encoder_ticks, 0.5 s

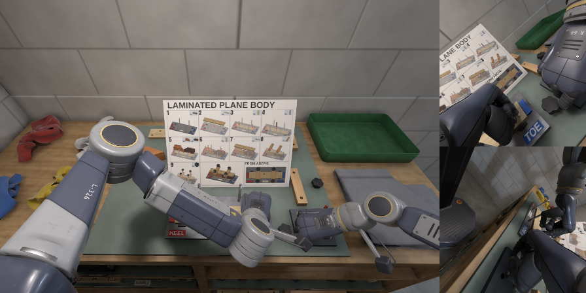R joints 83 80 -121 105 112 -44 -95, 346 -243 24, 21 1 -98, -7 100 0, 0, tips 17 36 106, 19 54 109, 7 45 63, -10 41 57, -22 41 51. L joints -6 79 -115 100 26 -78 113, 390 -120 64, 15 -9 -98, -95 26 -17, 0, tips 21 -44 80, 17 -49 125, 6 -43 74, -10 -41 66, -22 -39 60. Torso joints 642. Base. Head 0 46. Camera 113 -1 645, 69 0 -72, 0 -100 0
2997,2953,666,3244,3324,1545,966,0,17,36,106,19,54,109,7,45,63,-10,41,57,-22,41,51,1976,2950,741,3188,2342,1160,3330,0,21,-44,80,17,-49,125,6,-43,74,-10,-41,66,-22,-39,60,642,0,0,2048,2047,2571

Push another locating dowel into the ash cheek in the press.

3007,2980,697,3272,3336,1523,987,0,18,41,104,20,47,105,7,45,62,-11,42,57,-22,42,50,1975,2947,738,3185,2343,1163,3329,0,21,-45,81,16,-50,125,7,-43,75,-10,-40,66,-22,-39,60,642,0,0,2048,2047,2571
